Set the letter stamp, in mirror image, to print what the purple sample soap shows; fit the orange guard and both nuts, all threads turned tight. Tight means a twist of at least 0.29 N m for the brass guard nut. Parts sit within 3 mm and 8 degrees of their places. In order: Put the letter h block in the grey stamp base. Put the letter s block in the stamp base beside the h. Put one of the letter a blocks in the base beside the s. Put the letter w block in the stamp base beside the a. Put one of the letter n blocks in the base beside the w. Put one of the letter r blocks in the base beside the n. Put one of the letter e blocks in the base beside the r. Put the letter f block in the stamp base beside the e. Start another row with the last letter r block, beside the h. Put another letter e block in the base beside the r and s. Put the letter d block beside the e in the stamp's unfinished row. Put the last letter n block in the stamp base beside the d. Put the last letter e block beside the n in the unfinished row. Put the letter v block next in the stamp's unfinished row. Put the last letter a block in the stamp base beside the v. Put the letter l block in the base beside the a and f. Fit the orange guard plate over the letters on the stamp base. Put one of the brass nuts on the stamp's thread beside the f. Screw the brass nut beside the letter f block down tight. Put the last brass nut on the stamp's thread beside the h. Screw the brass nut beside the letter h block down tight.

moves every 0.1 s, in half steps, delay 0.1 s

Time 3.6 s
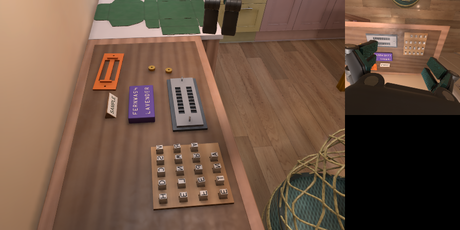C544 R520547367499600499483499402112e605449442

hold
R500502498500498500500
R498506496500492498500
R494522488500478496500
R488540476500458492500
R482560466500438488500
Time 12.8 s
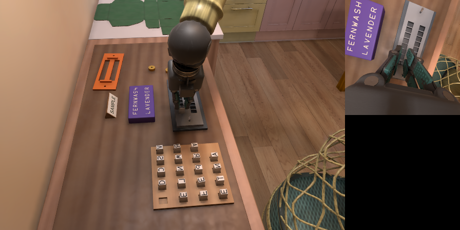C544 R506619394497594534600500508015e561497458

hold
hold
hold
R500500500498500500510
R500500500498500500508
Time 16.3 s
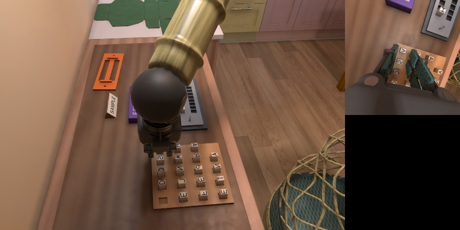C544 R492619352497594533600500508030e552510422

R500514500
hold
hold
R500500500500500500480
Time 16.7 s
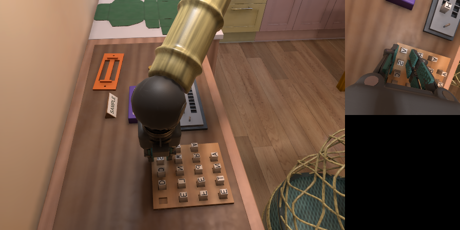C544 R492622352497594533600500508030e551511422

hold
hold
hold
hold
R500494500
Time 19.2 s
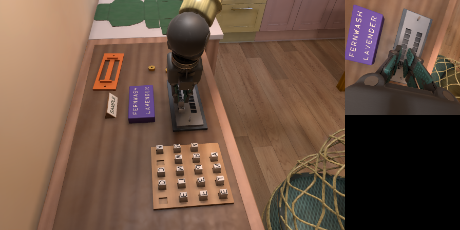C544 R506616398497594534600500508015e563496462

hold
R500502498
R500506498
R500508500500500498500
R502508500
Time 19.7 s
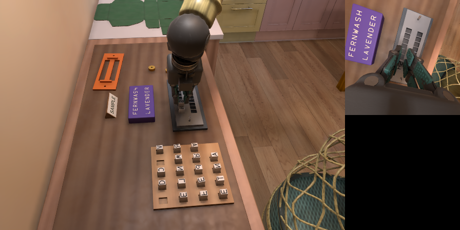C544 R506617398498594533600500508015e562496462

R502508500
R500508498
R500508498
R500508500
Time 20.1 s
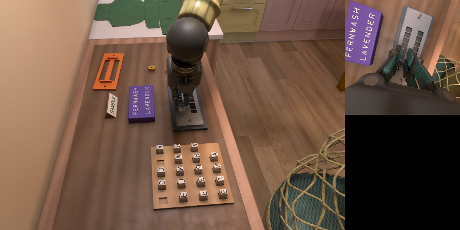C544 R506619398498594534600499508015e561497461

R500506500
hold
hold
R500502500500500500510
R500502500500500500508
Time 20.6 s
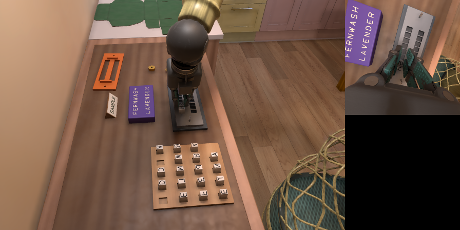C544 R506620398498594533600499508015e561497461

hold
hold
R500496498
R500492498
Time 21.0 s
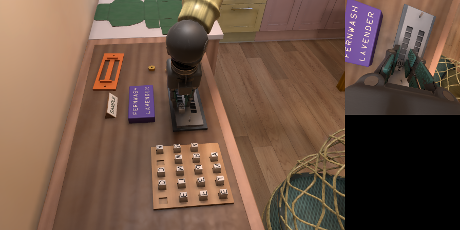C544 R506620398498594533600499508023e561498461

R500482500
R502468500e510486508
R504466494500500500507e510486504
R508476484e506490494
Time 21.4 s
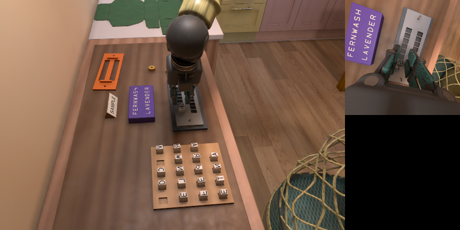C544 R506615397498594533600500508023e563495462

R514488464e498494478
R525494438e493494458
R535498416500498500500e491494442
R541500405e491496432
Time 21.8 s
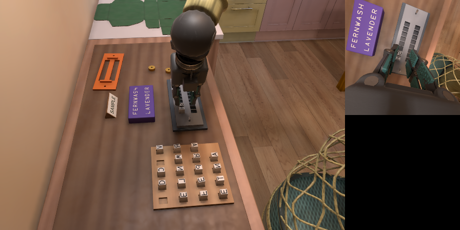C544 R510613388498594533600499508030e562493454

R543500403500498500500e491498428
R543500401500498500500e491500426
R541500407500498500500e493502430
R537502417500498500500e493504438
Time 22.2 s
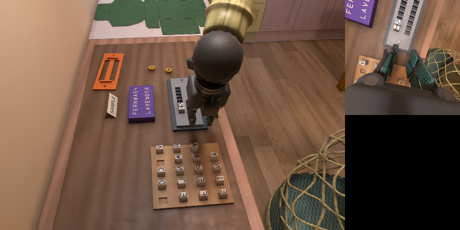C544 R518613369497594534600500510030e561493442

R527508438e495506452
R517516462e494510468
R508520482e494512484
R502514494
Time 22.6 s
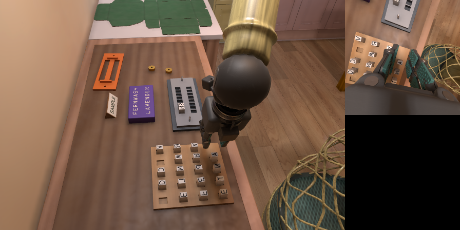C544 R524614355497594534599500510030e559494431

R500506500
R500502502
R500502502500498500500
hold
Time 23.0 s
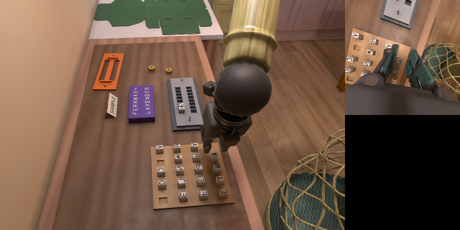C544 R525616355497594534599500511030e559496430

hold
R500502500
R500508500
R500518500500502502500
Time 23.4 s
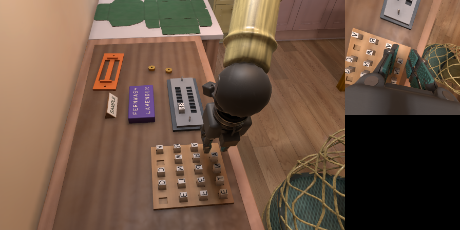C544 R525617355497594534599499511030e559496429

R502524500
R502520500
R502512500
R500506500
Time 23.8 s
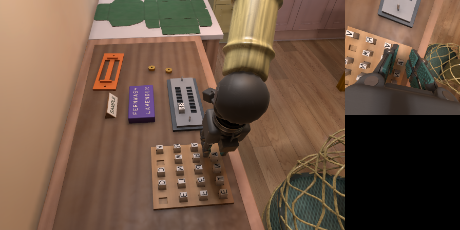C544 R525621355496594534599500510030e558497428

hold
hold
R500500500498500500480
hold
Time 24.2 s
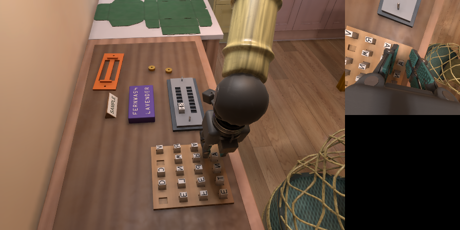C544 R525622355496594534599500510030e558498428

hold
hold
R500498498
R500492500
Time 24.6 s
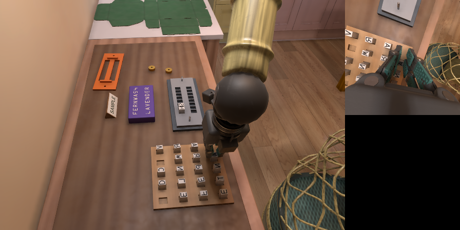C544 R525622355496594533599500510015e558498428

R502484500e502496506
R502466500e506488512
R500452504e512478514
R494452516e514476522
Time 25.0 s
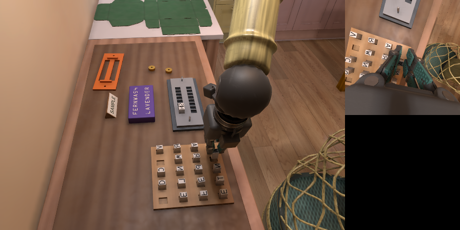C544 R525615355496594533599501510015e559494431

R488464532e512482532
R475480556e507490546
R467494580502502498500e505496560
R463500593e505500570
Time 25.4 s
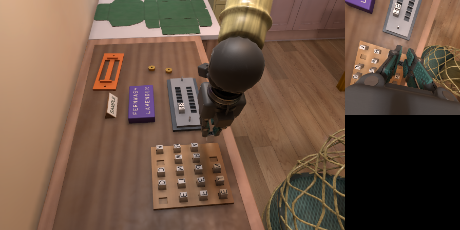C544 R521610364496594533599500510015e561492437

R461500597500502500500e509500574
R459500599e511500574
R459498599502502500500e513502570
R463500591e513504562
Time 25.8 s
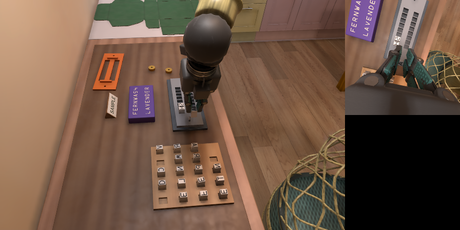C544 R511610388497594533600500509015e563492457

R467500580e511504554
R475504558
R486510534
R494522514
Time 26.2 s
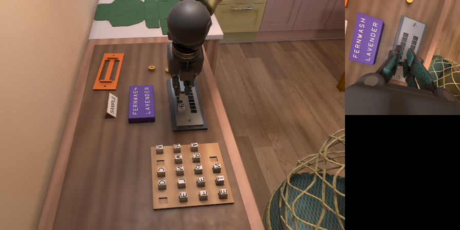C544 R506611401498594534600499508015e565493465

R498530504
R500526500
R500514498
R502506498
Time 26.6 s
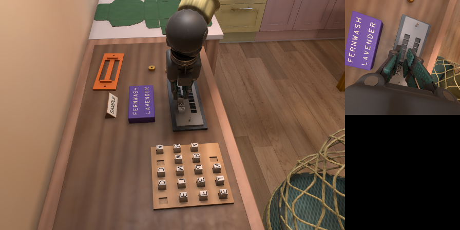C544 R505616402498594534600500508015e563495465

hold
hold
hold
R500500500498502500500
R500504500
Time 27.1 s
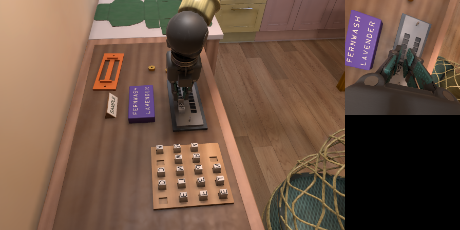C544 R506617402498594534600500508015e563496464

R500508502e496510506
R500510500
R502510500
R502508500
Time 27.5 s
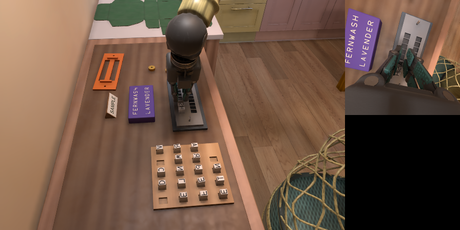C544 R506619402498594533600500507015e563497465

R500506498
hold
R500500500
hold
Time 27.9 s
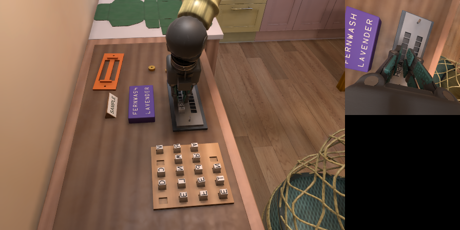C544 R506620402498594533600500508015e562498465

hold
R500500500500500500510
R500500500500500500508
hold
hold
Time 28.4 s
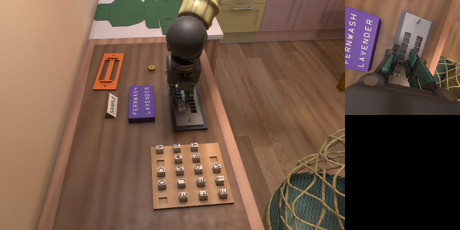C544 R506620402498594533600500508023e562498465

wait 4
R500496500
R500492500
R500482498
R500470498
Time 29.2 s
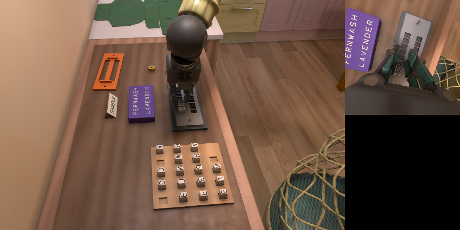C544 R506619402498594533600500508023e563496465

R502466496500508500507e510486502
R504474490500520500500e502494494
R504486478500540500500e492500476
R505496460500568500500e485506458
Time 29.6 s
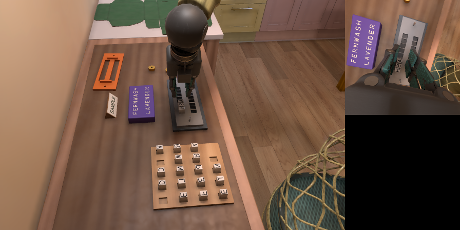C544 R506613400501594533600500497030e564494463

R507500446502590500500e479514448
R507500438502604498500e481516450
R507500432500610498500e485512456
R507502428500612500500e488508466
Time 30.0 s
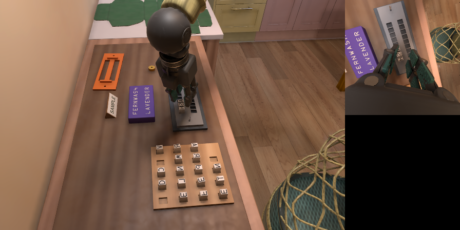C544 R507612388523594525575499434030e560497453

R505500428500612500500e494502474
R501500428500614500500e500496482
R497500428500614500500e504488484
R495500428500612500500e510478482
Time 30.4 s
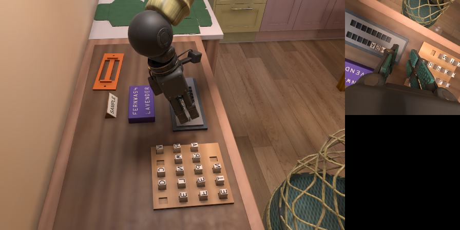C544 R508612375534594504512500401030e559497448

R491500428500612502500e516468478
R491500430500614502500
R489498434498612502500
R487498438498608502500
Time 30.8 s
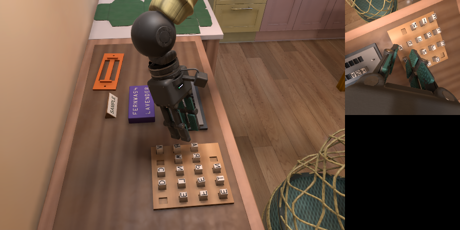C544 R506613359526594478434501425030e562491442

R489504448500592502500e531456438
R493512464500568502500e523470444
R494516480500542502500
R496518492500520500500
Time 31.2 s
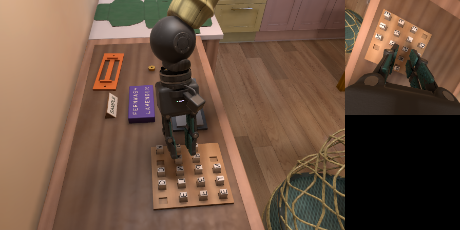C544 R504614347505594466401500486030e569481427

R500514496
R500508500
hold
hold
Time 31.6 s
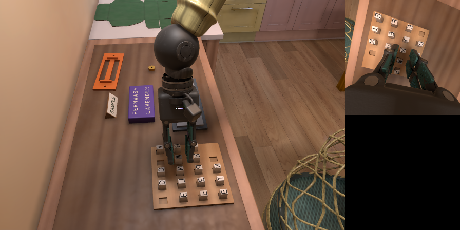C544 R504616347504594466400501491030e568482426

hold
hold
R500504500500500502500
R500508500
R502518500
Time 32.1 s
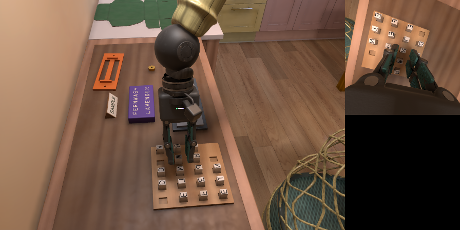C544 R504617347503594466400500491030e568482425

R502524500498502500500
R500520500
R500512500
R500506500
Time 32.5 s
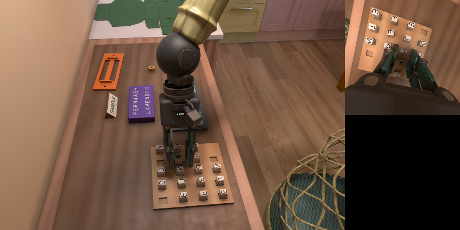C544 R504621347502594465400500492030e566484425

R500502500500500500480
R500500500
hold
hold
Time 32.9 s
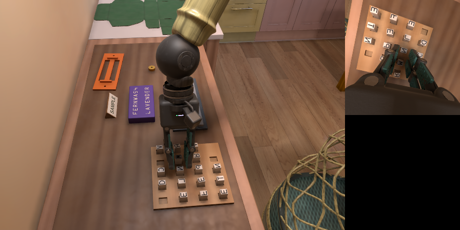C544 R504622347502594465400500492015e566484426

hold
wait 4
R500494500
R500484500
R500466500
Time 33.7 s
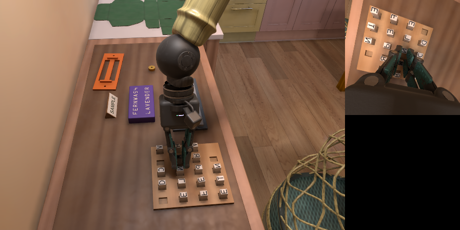C544 R504621347502594465400500492015e567484426

R502452502502496500500
R504452510502482500500
R506464522500464500500e497502550
R505480540498436500500e479528574
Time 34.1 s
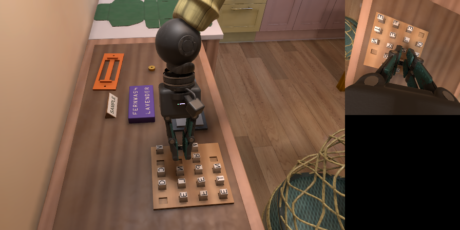C544 R504612348505594466401499483015e569480430

R509494556500412500500e467548580
R511500564500398498500
R511500570500390498500
R509500574500386500500
